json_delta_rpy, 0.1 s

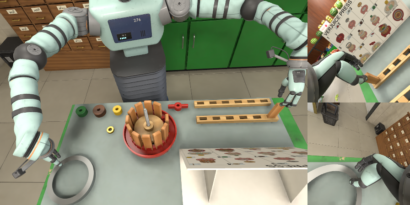R 611 -345 60, 24 17 -96, -78 -55 -29, 31, tips 13 17 105, 20 61 105, 6 61 105. L 575 489 151, -1 -1 -100, -98 21 0, 25, tips 13 -20 104, 20 -58 106, 5 -58 105. Base. Camera 892 25 686, -60 2 -80, 15 98 -8

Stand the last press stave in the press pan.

{"left": {"position": {"x": 0.3, "y": 2.4, "z": -9.9}, "rotation": {"roll": 0.2, "pitch": -0.2, "yaw": 0.5}, "grip": 0.23, "thumb": {"thumb_x": 0.0, "thumb_y": -2.0, "thumb_z": 0.0}, "index": {"index_x": 0.0, "index_y": 2.0, "index_z": 0.0}, "middle": {"middle_x": 0.0, "middle_y": 2.0, "middle_z": 0.0}}}
